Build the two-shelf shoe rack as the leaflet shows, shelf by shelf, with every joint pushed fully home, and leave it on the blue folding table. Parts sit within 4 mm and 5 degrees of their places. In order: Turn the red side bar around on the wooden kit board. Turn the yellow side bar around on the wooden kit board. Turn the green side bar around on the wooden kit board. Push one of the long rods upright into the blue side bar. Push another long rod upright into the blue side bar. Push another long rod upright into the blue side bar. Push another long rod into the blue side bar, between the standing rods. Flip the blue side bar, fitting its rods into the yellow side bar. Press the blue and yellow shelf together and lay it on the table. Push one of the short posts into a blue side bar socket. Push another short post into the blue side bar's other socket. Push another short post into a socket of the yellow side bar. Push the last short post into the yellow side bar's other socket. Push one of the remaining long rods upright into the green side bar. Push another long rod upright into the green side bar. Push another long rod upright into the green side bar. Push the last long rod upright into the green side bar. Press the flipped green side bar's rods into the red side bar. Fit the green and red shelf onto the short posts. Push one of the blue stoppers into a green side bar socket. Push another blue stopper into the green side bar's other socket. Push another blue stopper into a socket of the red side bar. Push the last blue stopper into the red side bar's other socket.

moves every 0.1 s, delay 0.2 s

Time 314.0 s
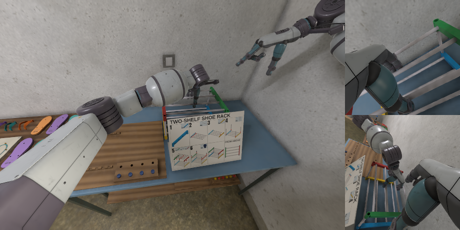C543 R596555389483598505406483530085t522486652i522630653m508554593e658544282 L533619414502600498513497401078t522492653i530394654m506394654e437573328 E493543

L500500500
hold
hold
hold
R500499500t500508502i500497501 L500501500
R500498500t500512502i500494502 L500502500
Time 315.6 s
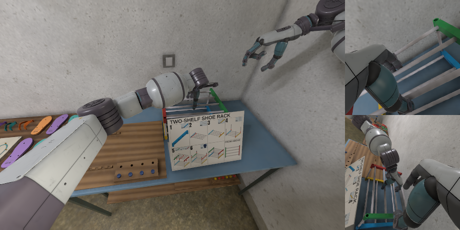C543 R596553390483598505406483530035t523521639i522599647m508554593e658543282 L533622414502600498513498401078t522492653i530394654m506394654e437573328 E493543

Rt500506498i502491494
Ri501491498 Lm500510499
Rt500504499i501497499
Rt500505500i501496500
Rt500500499i501495499m500500499
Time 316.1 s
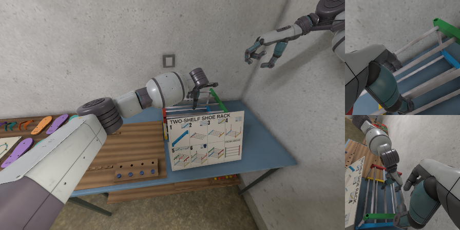C543 R596553390483598505406483530021t524529633i525585635m508554593e658542282 L533622414502600498513498401078t522492653i530394654m506394654e437573328 E493543

Rt500505498i501489497m500500497
Rt500499500i499500500m500500501
R497500499i500501500m500500501 Lt501483500i500510500m500506500
R492500495500499500500t500500501i499505502 Lt500498500i500501500m500501500
R482500489500498499500 Lt500501500i500499500m500499500
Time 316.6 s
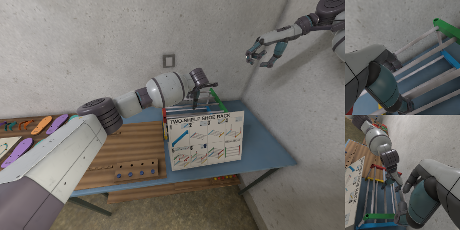C543 R595553389483598505406483530016t524531633i526581634m508554593e658542282 L533622414502600498513498401078t522492653i530394654m506394654e437573328 E493543

R470500481500497499500 L500501500
R460500476500496499500i500501500 Lt501500500i500499500m500499500
R455499473500496500500 Lt500501500m500499500
R454499472500495500500 L500499500t500504500i500496500m500496500
R454500471500495500500e499498502 Lt500507500i500491500m500493500
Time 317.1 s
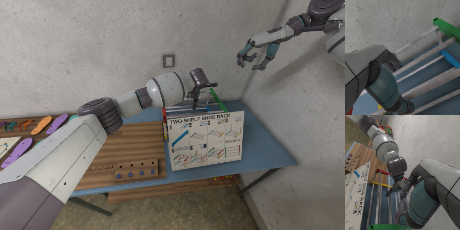C543 R578553379485599505404484525016t524533633i526583635m508554593e659543281 L533622414502600498513497401083t522495653i530391654m506392655e437573327 E493543

R454501472499495499500e498497504 L500496500t500507500i500491500m500492500
R454500472499495500500e495498509 L500492500t500504500i500495500m500494500
R454502472499495500500e495500509 L498483500t500501500
R457509473499496500500 L494475498
R460517476500497500500 L486468495t500496500i500504500m500504500
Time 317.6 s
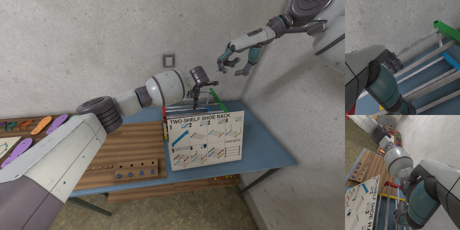C543 R553553364487599503402486516016t524533633i526584635m508554593e657542284 L532619414502600498513497401099t521502653i530382654m506383655e436572328 E493543

R463528478500497500500 L474475489500500499500t500492500i500508500m500507500
R466535479500497500500 L461484485t500489500i500511500m500510500
R467537481500497500500 L453490483t500489500i500506500m500510500e453502489
R468539481 L450493482t500495500i500506500m500505500e452503486
R468539480499498500500 L449495481t500496500i500504500m500504500e451502484
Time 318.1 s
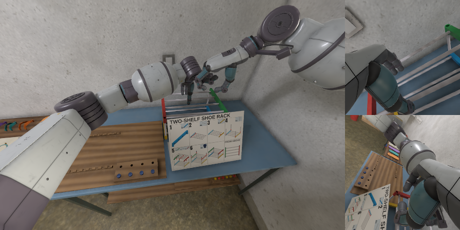C543 R534568352488599502401487511016t524533633i526584635m508554593e654547288 L517607408502600499513499401079t522492653i530392654m506393655e419568326 E493543

R469539480499498500500e493511510 L450494480t500497500i500505500m500501500e452500482
R469539480500497500500e491512511 L450494480t499500500i500502500e453500480
R468538481e489514513 L449494481t500499500i500501500m500501500e454498478
R468539481500498500500e487516514 L448494481e455498475
R468539480500498500500e486517515 L448494481t500499500
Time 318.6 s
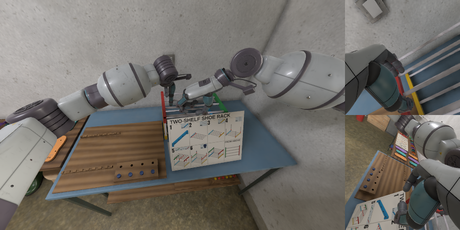C543 R516590341488599501401488507016t524533633i526584635m508554593e650554294 L490603397503600499513499401071t521488653i530397654m506396655e392568315 E493543

R468538480500498500500 L449494481
R468539480500498500500 L450496480
R469538481500498500500 L450493481
R468539481500497500500 L450494481
R468539480e477523516 L450494481
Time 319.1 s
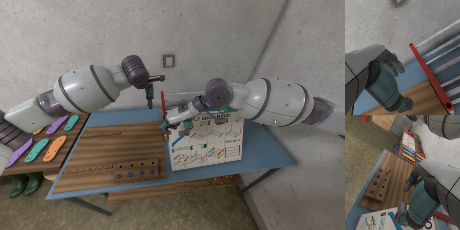C543 R499611331489599500401489503016t524533633i526584635m508554593e640565304 L462600387503600499513498401070t521487653i530397654m506397655e369566299 E493543

R468539480500498500500 L450494481
R468538480501498500500 L449493481
R469539480501498500500 L450494480
R470538481500498500500 L450494481
R473537484500498500500 L450495481
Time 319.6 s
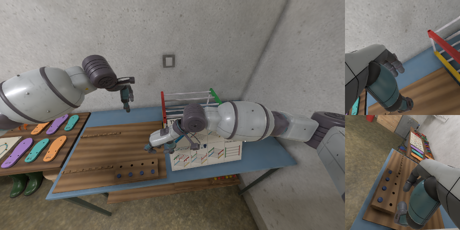C543 R482632320490599500401490499016t524533633i526584635m508554593e626579312 L435597376502600499513498401070t521487653i530397654m506397655e349562278 E493543

R480535488e481522504 L450494481
R488530492e489517500 L450493481
R496527497 L450493481
R500522499 L451493481
R501515500 L451494481
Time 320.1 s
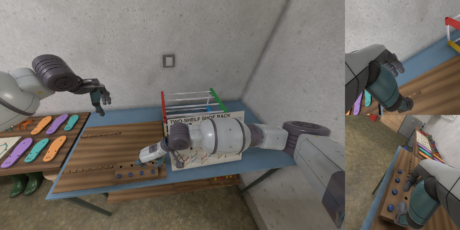C543 R472650314490599499401490497016t524533633i526584635m508554593e617591313 L408593366502600498513498401070t521487653i530397654m506397655e336556253 E493543

R500509500500499500500 L450494481
L449494481
R500501500 L449494481
L450494481
L451493481
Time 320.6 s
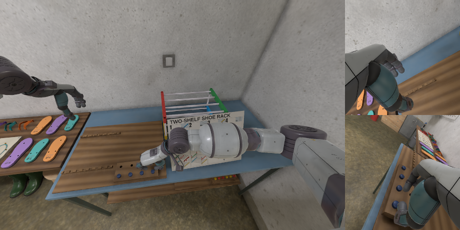C543 R472654314490599499401490496016t524533633i526584635m508554593e617593312 L380590355502600498513498401070t521487653i530397654m506397655e329548229 E493543

L454494482
L460496485
L472497489
L484498494
L494499498
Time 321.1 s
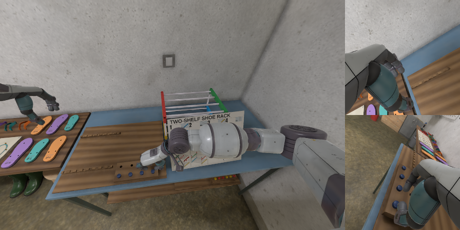C543 R472654314490599499401490496016t524533633i526584635m508554593e617593312 L358587347503600498513498401070t521487653i530397654m506397655e328542212 E493543

hold
hold
hold
R501503500
R502508501
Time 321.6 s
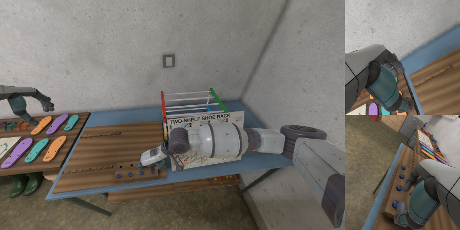C543 R472654314490599499401490496016t524533633i526584635m508554593e617593312 L356587346502600498513498401070t521487653i530397654m506397655e328541211 E493543

R504512501
R504514501
R503514500
R501512500
R500509500
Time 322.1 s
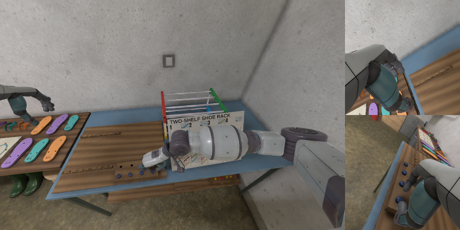C543 R474660314490599499401490496016t524533633i526584635m508554593e617595310 L356587346502600498513498401070t521487653i530397654m506397655e328541211 E493543

R500507500
R500504500
hold
hold
hold
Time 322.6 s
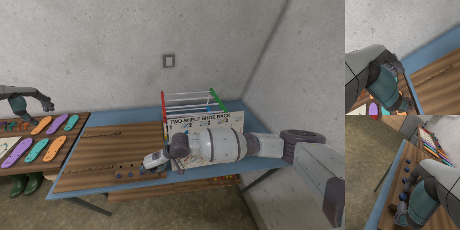C543 R474664314490599499401490496016t524533633i526584635m508554593e617596309 L356587346502600498513498401070t521487653i530397654m506397655e328541211 E493543

R500501500
hold
R500502500
Rt500503500i500497500
Rt500504500i501495500
Rt500504501
R499501500i501495500
Rt500502501i500495500
Rt500502500i500495500
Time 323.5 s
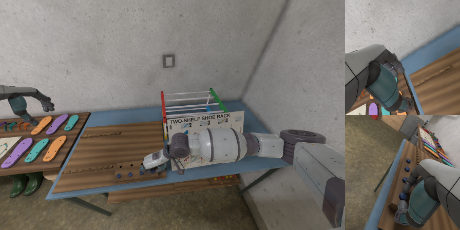C543 R474664315490599499401490496010t524536633i527579635m508554593e617596309 L356587346502600498513498401070t521487653i530397654m506397655e328541211 E493543

R500501500t500502500i500501500
Rt500503500
Rt500503500
Rt500504500
Rt500504500
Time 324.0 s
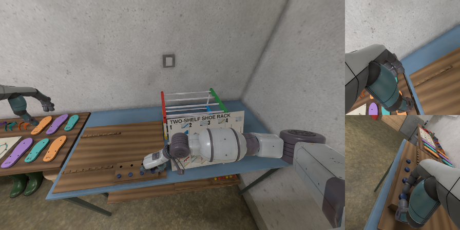C543 R474664314490599499401490496006t524540633i527578635m508554593e617596309 L356587346502600498513498401070t521487653i530397654m506397655e328541211 E493543

hold
Rt500499500i500498499
R500501500t500500499i500496498m500500497
Rt500501499i500495498m500499496
R500501500
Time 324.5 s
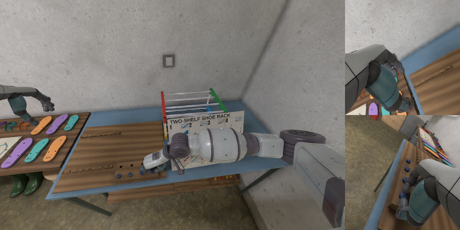C543 R474664314490599499401490496004t524542633i526578635m508554592e617596309 L356587346502600498513498401070t521487653i530397654m506397655e328541211 E493543

Rt500502499m500500496
R500501500m500500496
Rt501503499m500500496
Rm500500496
R500502500
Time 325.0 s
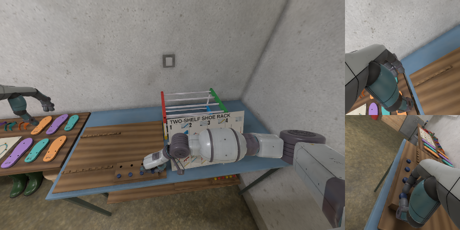C543 R474664314490599499401490496003t524542632i526577635m508554586e617597309 L356587346502600498513498401070t521487653i530397654m506397655e328541211 E493543

Rm500500496
R500501500
Rm500501497
hold
hold
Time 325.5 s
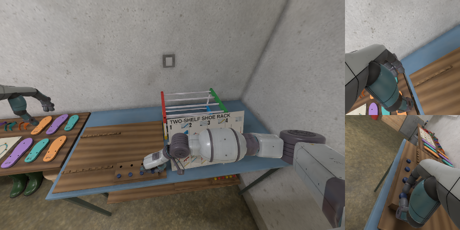C543 R474664314490599499401490496003t524542632i526577635m508555580e617597309 L356587346502600498513498401070t521487653i530397654m506397655e328541211 E493543

R500499500m500501499
R500496500
R500490500
R500483501
R502472503500502500500
R505462507500504500500
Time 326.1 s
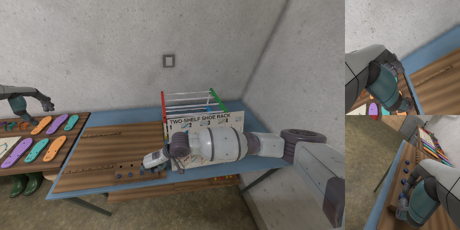C543 R474660314490599499401490496004t524542632i526577635m508556579e618595310 L356587346502600498513498401070t521487653i530397654m506397655e328541211 E493543

R510455513500506500500
R513452517500508500500e515474502
R515452520500509500500e516472501
R516452521500510500500e515474501
R516453521499510500500e515475500
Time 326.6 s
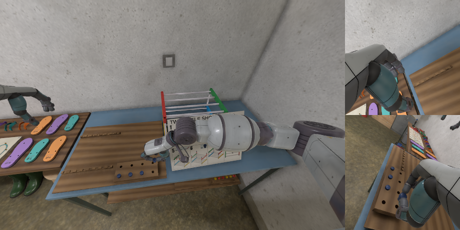C543 R479636322489599501401489508004t524542632i526577635m508556579e624584311 L356587346502600498513498401070t521487653i530397654m506397655e328542211 E493543

R516452521500510500500e513475500
R515451522500510500500e512473500
R516453521500511499500
R516451521500510500500
R517454522500510500500
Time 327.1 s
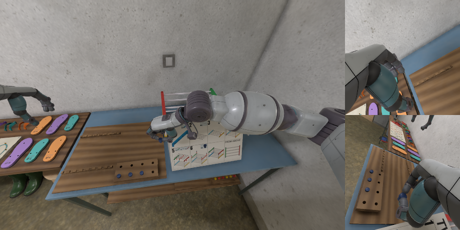C543 R488610334490599503405489528004t524542632i526577635m508556579e632570311 L356587346502600498513498401070t521487653i530397654m506397655e328541211 E493543

R519462526500511500500
R522472531500511499500
R527484537500512499500e513486491
R531494542500513500500e515490487
R533499544500513500500e514494487
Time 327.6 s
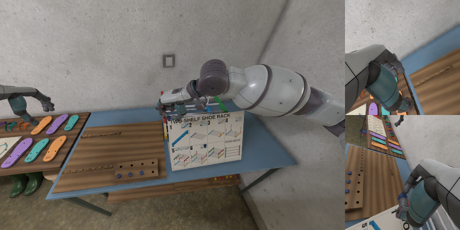C543 R500592349491599505412490547004t524542632i526577635m508556579e638560308 L356587346502600498513498401070t521487653i530397654m506397655e328541211 E493543

R533500544501513500500
R532500544501513500500
R532500544501513500500
R533501544500513499500
R533501544500513499500
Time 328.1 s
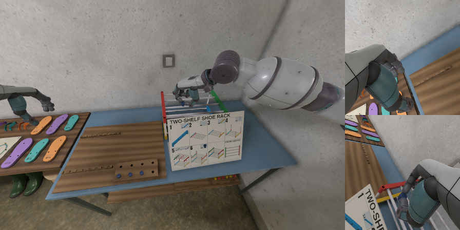C543 R518591373492599507426489567004t524542632i526577635m508556579e643558302 L356587346502600498513498401070t521487653i530397654m506397655e328541211 E493543

R532500544501513500500e502496498
R532500544501513500500e501495500
R532499545501513499500
R532501544501513499500
R532500544501513500500
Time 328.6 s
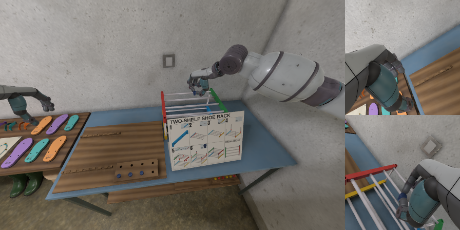C543 R536591397494600508444490583004t524542632i526577635m508556579e644556302 L356587346502600498513498401070t521487653i530397654m506397655e328541211 E493543

R532501544501513500500
R532502545501514499500
R531504544501514499500e491498510
R530510543501515499500
R529516541501517499500
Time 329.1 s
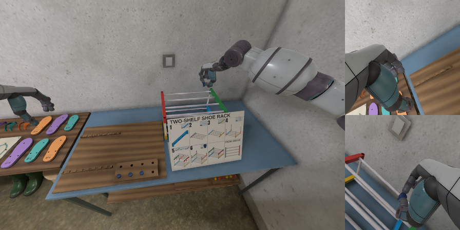C543 R554592421496600509467490594004t524542632i526577635m508556579e640557306 L356586346502600498513498401070t521487653i530397654m506397655e328541211 E493543

R528523540501518499500
R528525540501519499500
R527526539501519499500
R525527536502517499500e481507515
R519527528502513499500
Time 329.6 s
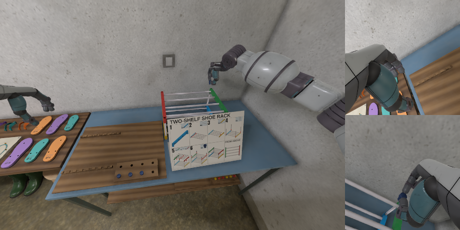C543 R570603443500600509499491600004t524542632i526577635m508556579e631561313 L356587346502600498513498401070t521487653i530397654m506397655e328541211 E493543

R512524519501509499500
R506520509501505499500
R501512503 L500500500
R499506500
R499502499
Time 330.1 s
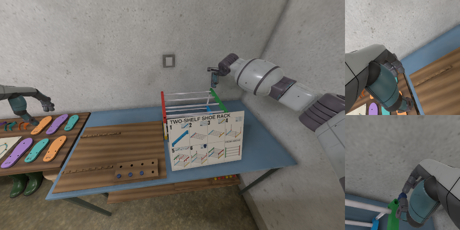C543 R577614452501599510514490598004t524542632i526577635m508556579e626564317 L356587346502600498513498401070t521487653i530397654m506397655e328541211 E493543

hold
hold
R500503500
R500505500
R500507499
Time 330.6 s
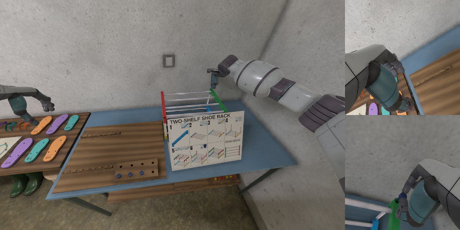C543 R577615452502599511514489598004t524542632i526577635m508556579e626565317 L356587346502600498513498401070t521487653i530397654m506397655e328541211 E493543

R500506500
R500505500
R500504500
R500503500
R500502500
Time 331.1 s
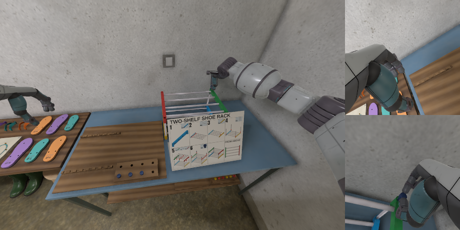C543 R577618451502599511514489598004t525542632i526577635m508556579e626566317 L356587346502600498513498401070t521487653i530397654m506397655e328541211 E493543

R500501500
hold
hold
R500502500t500509496i501492497m500500502
R500504500i501491497
R500505500t500503499i500497499m500500501
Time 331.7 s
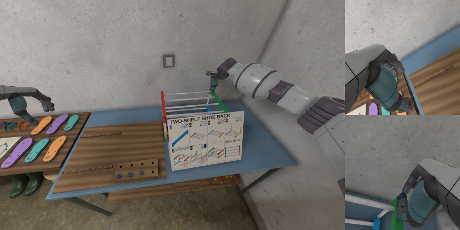C543 R577619452502599511514489598004t524542632i526576634m508556579e626566317 L356587346502600498513498401070t521487653i530397654m506397655e328541211 E493543

R500504500t501499500i500501500m500500499
Ri500502500
Rt501498500
R500497500i500502500
R500495500499500500500t500497500i500502500
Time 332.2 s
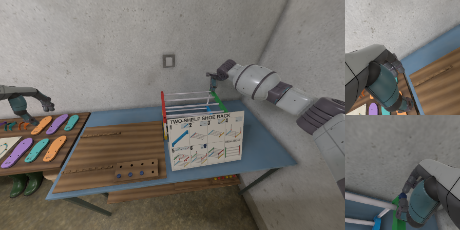C543 R577621451502599511514489598006t525541633i526578635m508556580e625567317 L356587346502600498513498401070t521487653i530397654m506397655e328541211 E493543

R500493500497500500500m500500501
R500494501495500501500t500497500m500499506
R500496502494500501500m500500507
R499498502493500501500m500500507
R499500501495500501500m500500507
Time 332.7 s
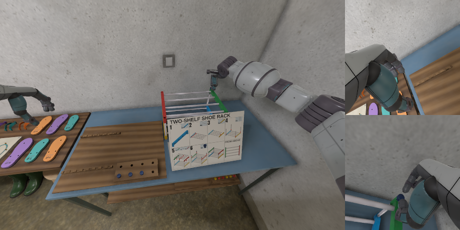C543 R577618452501600505514495599010t525537632i526580635m508555584e623565319 L356587346502600498513498401070t521487653i530397654m506397655e328542211 E493543

R500499501498500500500t499499501m500499506
hold
Rt500502500i500499500m500500502
Rt500505500i500496500m500500501
hold
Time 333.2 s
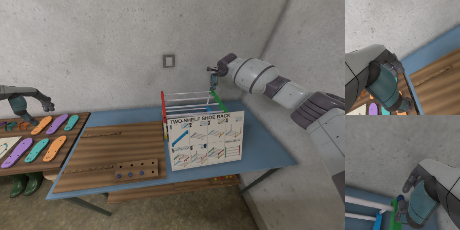C543 R577618452500600500514500599010t524536633i526580635m508554592e621564321 L356587346502600498513498401070t521487653i530397654m506397655e328542211 E493543

Ri500496500
Rt500502500i501496500
Rt500502500i501496500
Rt500503500i500496500
Rt500503500i500496500
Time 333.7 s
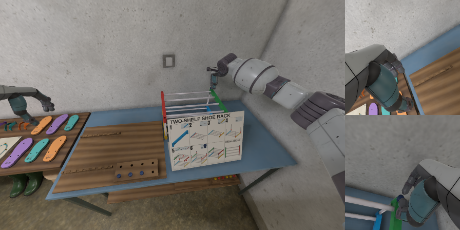C543 R577618452500600500514500599002t524542633i527574635m508554593e621564320 L356587346502600498513498401070t521487653i530397654m506397655e328541211 E493543

Rt500504500i500496500
Rt500504500i501496500
Rt500504500i501495500
Rt500504500
Rt500504500
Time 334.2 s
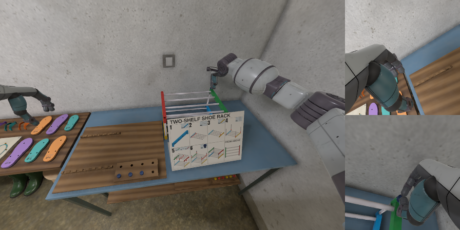C543 R577618452500600500514500599000t524547633i528568635m508554593e621564320 L356587346502600498513498401070t521487653i530397654m506397655e328541211 E493543

Rt500500499i499500500
Rt501505497i501494497m500500499
Rt500502498i500496498m500499496
Rt501505498i501494498
R500501500t500502499i500498499m500500496
R500503500t500501500i500499500m500500496
R500506500m500500496
